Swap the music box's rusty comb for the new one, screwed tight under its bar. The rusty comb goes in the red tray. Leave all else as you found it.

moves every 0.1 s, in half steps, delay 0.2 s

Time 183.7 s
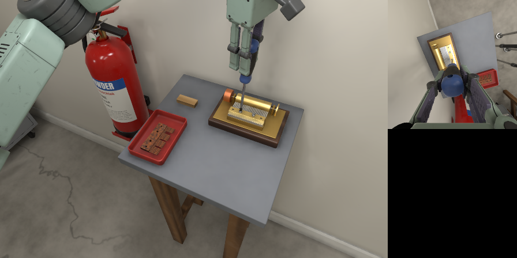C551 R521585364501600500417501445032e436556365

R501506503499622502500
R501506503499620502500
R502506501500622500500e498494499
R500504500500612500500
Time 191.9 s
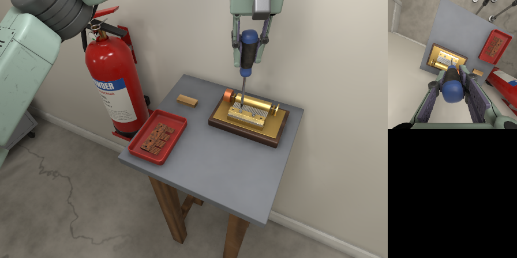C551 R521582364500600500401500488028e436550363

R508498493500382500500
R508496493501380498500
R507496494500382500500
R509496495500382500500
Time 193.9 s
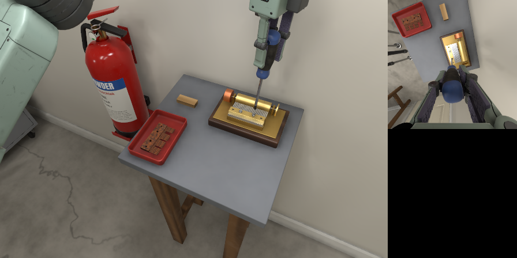C551 R529580360500600500568500573028e442542355

hold
hold
R499506502500494500500
R498514504502488501500
R498516504500486500500
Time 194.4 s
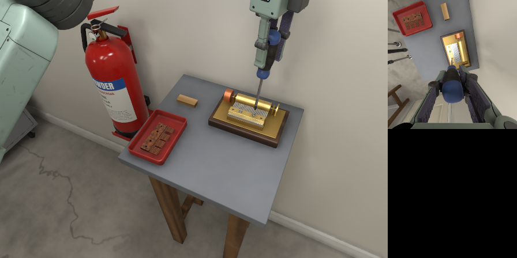C551 R529580360500600500566500575028e442542355

R499512502500488500500
R500510500500492500500
R501510498
R500512500
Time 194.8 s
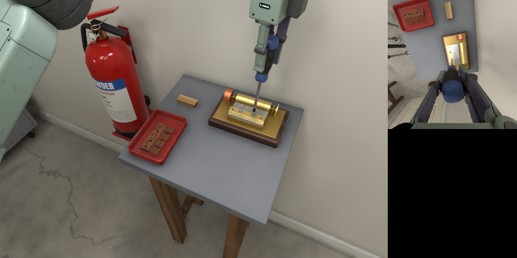C551 R529583360500600500560500580028e441543356

R500514500
R500510500
hold
hold
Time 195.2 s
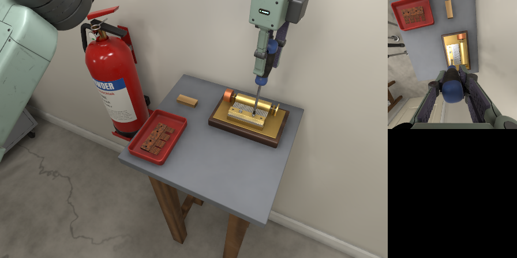C551 R529585360500600500560499580028e441543356

R502508501499550502500
R500508500499598502500
R501508498499622502500
R501508498499624502500
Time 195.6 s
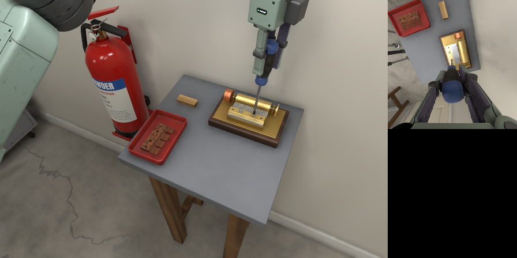C551 R529585360500600501576500565028e441544356

R500508500499626502500
R498508499499622502500
R498508499499626502500
R498508499499624502500
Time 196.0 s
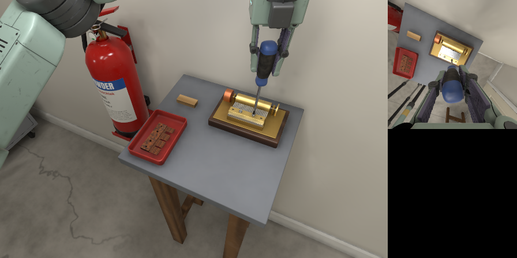C551 R529585360500600501596500472028e442549358

R497506501499624502500e504526511
R497506501499626502500
R497506501499624502500
R497506501500622500500
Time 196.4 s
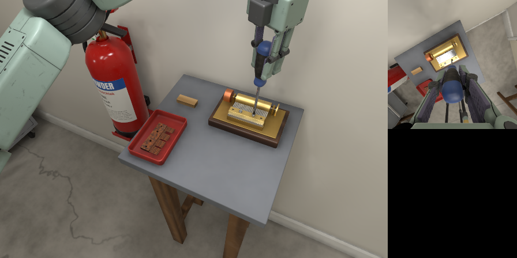C551 R529585359500600500548500412028e443552360

R497506501500626500500
R499506502499624502500
R499506502499622502500
R499506502499626502500e500504500
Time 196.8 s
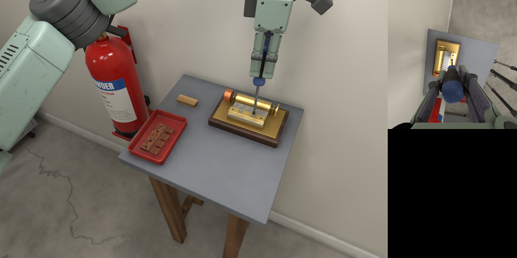C551 R528585360500600500453500412028e443555361

R499506502499622502500
R499506502499626502500e500502500
R499506502499624502500
R499506502499626502500
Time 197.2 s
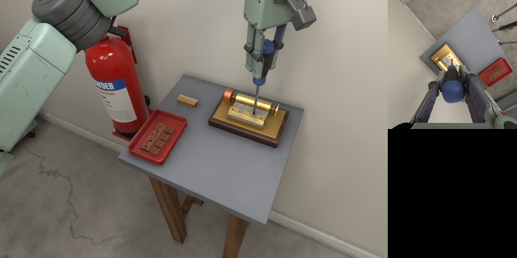C551 R528585360500600500402500480028e443556361

R501506503499624502500e501498498
R501504503499618502500
R501496503499576502500
R500490500502522501500
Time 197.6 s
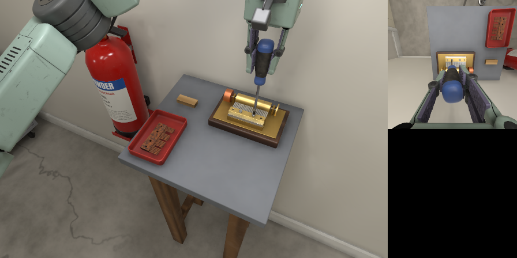C551 R528585360500600500417501555028e444556361

R498488499502456501500
R499492497500406500500
R499498497500382500500
R498500499500376500500
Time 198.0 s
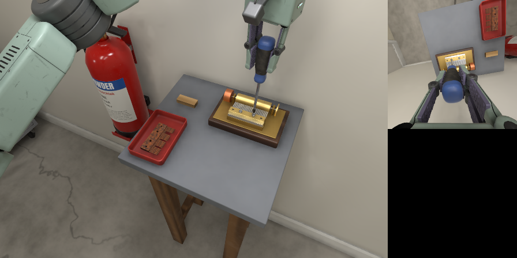C551 R528583360500600500416500555028e444555360

R499500497500376500500e489478495
R501500498500376500500
R501498498500376500500e497488496
R501498498500376500500
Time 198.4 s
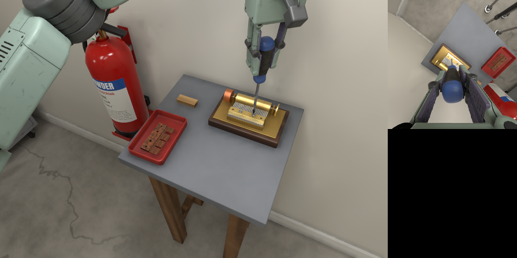C551 R528584360500600500405500469028e443551360

R501500498500374500500
R503500499500378500500
R503500499501376498500
R503500499501376498500
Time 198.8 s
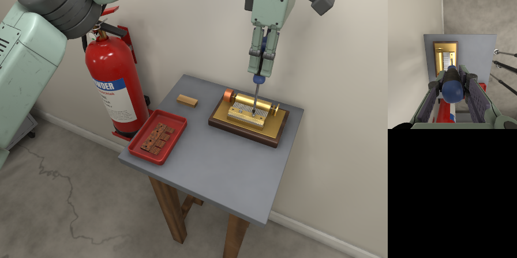C551 R528583360499600500475500403028e442548358

R500500500500374500500
R502498501500376500500
R502498501500378500500e503494495
R502498501500376500500e505504498
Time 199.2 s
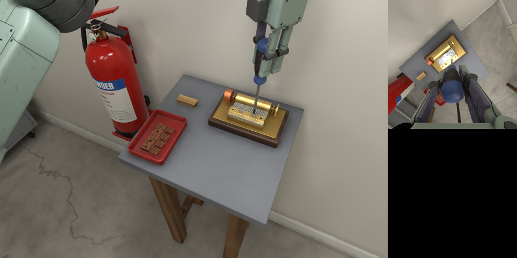C551 R529584360500600500560500420028e441544357

R501500503500374500500
R501500503500376500500e501496498
R500498500500378500500e502500501
R499502502500382500500e503506504
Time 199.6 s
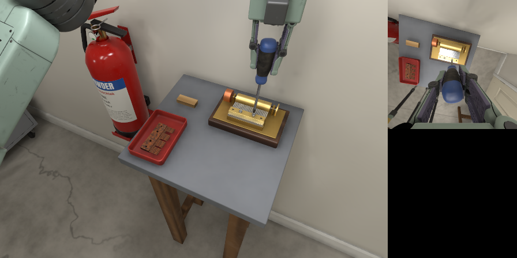C551 R529583360500600500600500498028e441544356

R499502502500402500500
R499504502500428500500
R500508500500460500500
R500514500
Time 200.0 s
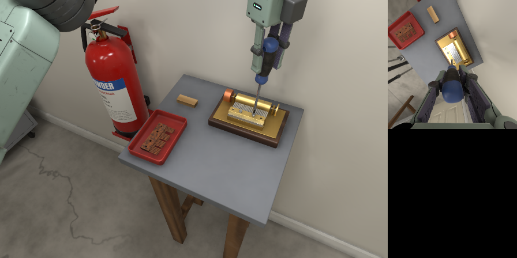C551 R529584360500600500577500564028e441544356

R500512500
hold
hold
hold
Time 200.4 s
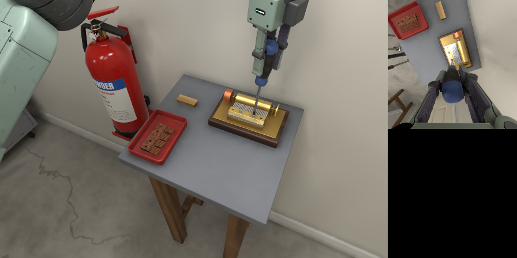C551 R529585360500600500573500569028e441544356

R500506500499548502500
R500506500499596502500
R500506500499618502500
R500506500500618500500
R499506497500622500500
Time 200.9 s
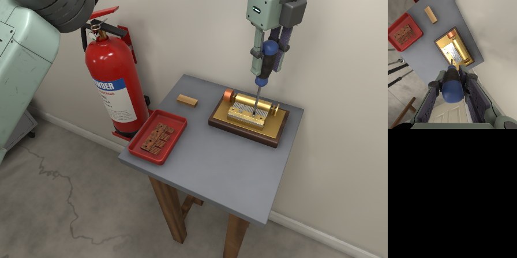C551 R529585360500600500595500533028e442546357

R498506499499622502500
R498506499499620502500
R498506499499620502500
R498506499499620502500
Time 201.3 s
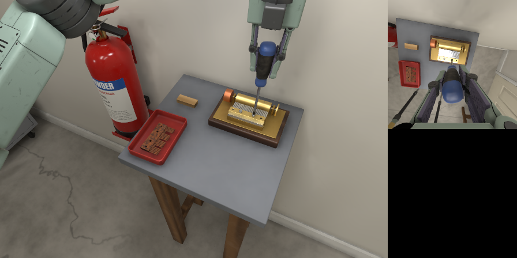C551 R529585360500600500587500450028e442549359

R497506501499622502500
R497506501499620502500
R497506501499618502500
R497506501499620502500
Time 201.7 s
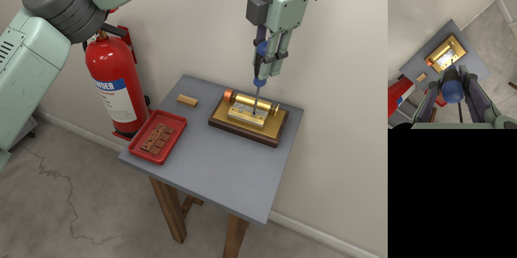C551 R529585359500600501518500402028e443552360

R497506501499620502500
R498506504499622502500
R498506504499622502500
R499506502499620502500e501506503
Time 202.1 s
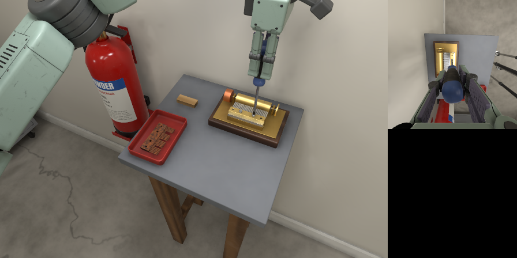C551 R528585359500600501447501415028e443554361

R499506502499622502500
R499506502499620502500
R500506504499620502500
R501506503499622502500
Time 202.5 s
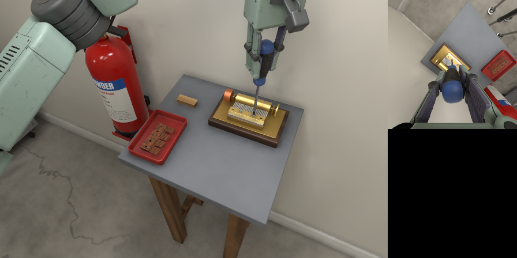C551 R528585360501600501401501484028e443556361

R501504503499612502500e500488496
R500496500499574502500
R499490502499520502500
R500488500502456501500
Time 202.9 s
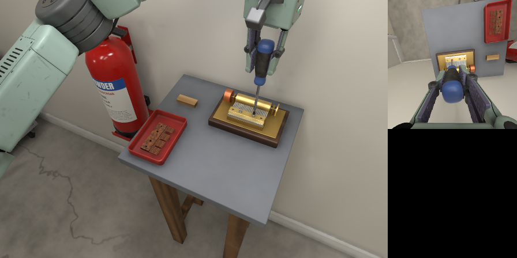C551 R528585360501600500423500563028e444556361

R499492497502406501500
R499498497500380500500
R498500499500378500500
R499500497500376500500
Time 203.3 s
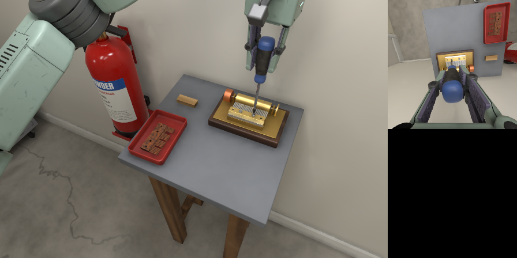C551 R528583360500600500406500535028e443553360

R499498497500378500500
R501498498500376500500
R503500499500378500500
R503500499500376500500
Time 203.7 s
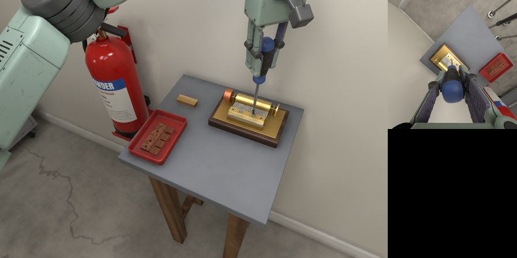C551 R528584360500600500409500458028e442550359

R501498498501376498500
R501498498501378498500
R500500500500376500500
R502500501500376500500
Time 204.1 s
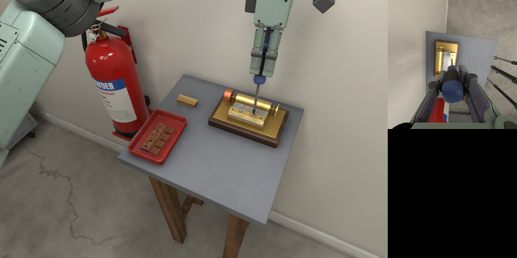C551 R528584359500600500486500401028e441546358

R502500501500378500500e504496497
R502498501500378500500e504504500
R504500502500374500500
R501500503500376500500e502494496
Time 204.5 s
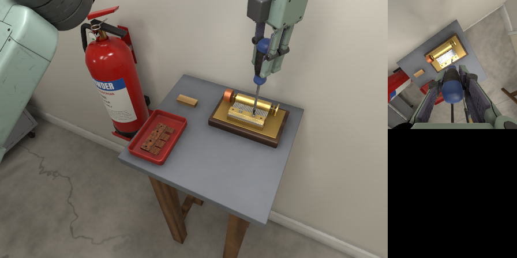C551 R529583359500600500569500427028e441544357

R502498501500374500500e502502501
R499500502500378500500e503506504
R499502502500380500500
R499502502500402500500e500502500
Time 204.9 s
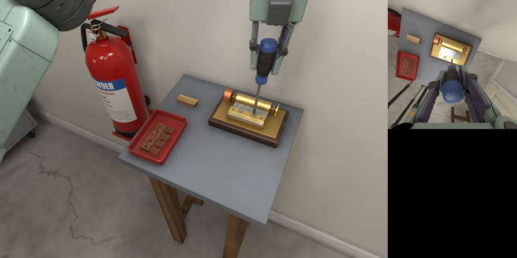C551 R529583360500600500600500498028e441544356

R500502500500426500500e503510504
R500510500500462500500
R500514500500486500500
R499510502
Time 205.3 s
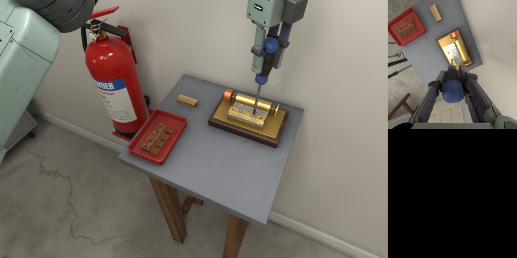C551 R529584360500600500577500564028e441545357

hold
hold
R500506500499548502500
R501506498500596500500
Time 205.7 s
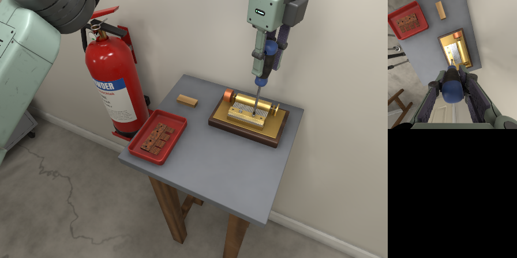C551 R529585360500600500573500569028e441546357

R501506498500618500500
R501506498499620502500
R501506498499620502500
R498506499500620500500
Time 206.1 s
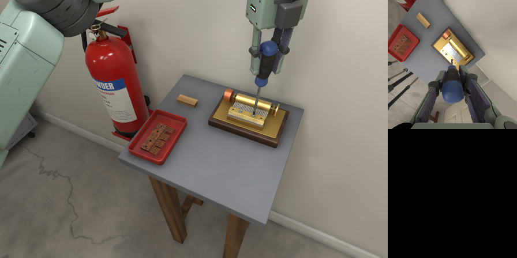C551 R529585360500600500597500522028e442548358

R498506499498620499500
R498506499499620502500
R498506499499620502500
R498506499499622502500
